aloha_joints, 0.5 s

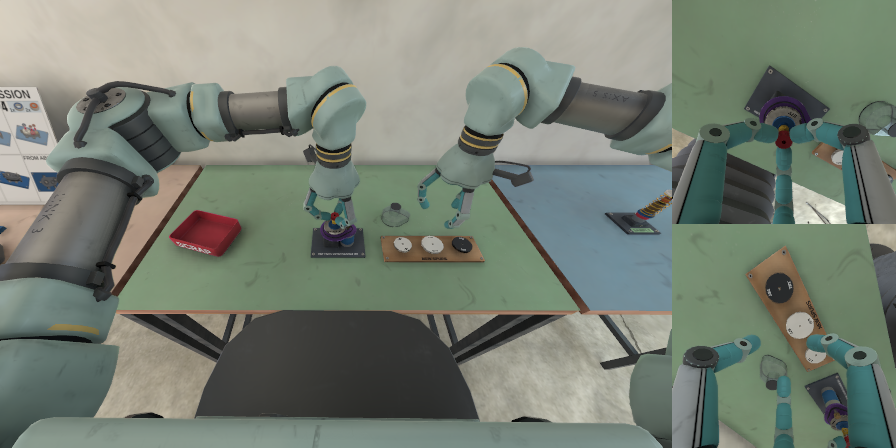R joints 107 47 -95 110 -114 114 84, 458 -235 110, 0 0 -100, -50 86 0, 61, tips 0 -39 146, 33 19 147, -33 19 147. L joints 100 15 -88 101 -117 113 25, 446 5 92, 0 -1 -100, 91 -42 0, 16, tips 0 16 133, 14 -8 133, -13 -8 134. Torso joints 264. Base. Head 0 48. Camera 105 -1 457, 66 1 -75, 1 -100 0
[1.744, 0.264, -1.534, 1.767, -2.035, 1.965, 0.430, 0.11, 0.000, 0.016, 0.133, 0.014, -0.008, 0.133, -0.013, -0.008, 0.134, 1.873, 0.827, -1.663, 1.917, -1.994, 1.991, 1.471, 0.43, 0.000, -0.039, 0.146, 0.033, 0.019, 0.147, -0.033, 0.019, 0.147, 0.264, 0.000, 0.000, 0.000, 0.008, 0.840]

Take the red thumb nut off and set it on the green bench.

[1.660, 0.256, -1.422, 1.772, -2.189, 2.121, 1.497, 0.00, 0.000, 0.009, 0.128, 0.004, -0.002, 0.125, -0.004, -0.002, 0.126, 1.873, 0.827, -1.663, 1.916, -1.994, 1.991, 1.471, 0.43, 0.000, -0.040, 0.147, 0.033, 0.019, 0.147, -0.034, 0.019, 0.147, 0.264, 0.000, 0.000, 0.000, 0.008, 0.840]
